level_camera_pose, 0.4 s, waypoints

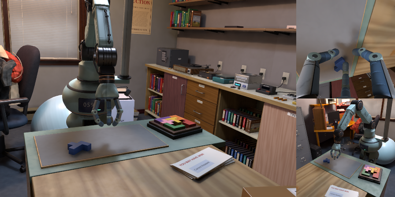R -131 337 932, 9 96 -27, 4 -27 -96, 39, tips 0 -27 146, 24 14 146, -23 13 146. Base. Camera 438, 2 24 97, 100 -6 0
R467584483509596473504473404039t500500500i500500500m500500500 B500500500

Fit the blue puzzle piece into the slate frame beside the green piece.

R441590468500600499513499401038
